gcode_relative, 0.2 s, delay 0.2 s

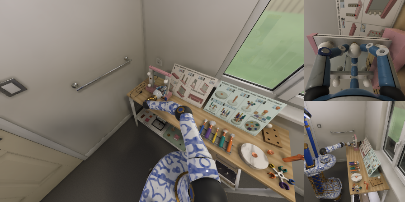R 705 336 160, 96 -27 -1, 11 43 -90, 28, tips 0 -23 145, 20 12 146, -17 11 146. Base. Head 22 50. Camera 12 180 804, 60 24 -77, 38 -93 0

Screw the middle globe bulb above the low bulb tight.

G91 G1 X0.0 Y0.0 Z0.0 A0.0 B0.0 C0.0 S27.4
M100 (thumb) 0.0 -5.3 0.7
M100 (index) 10.4 5.3 3.6
M100 (middle) -10.2 6.4 4.3
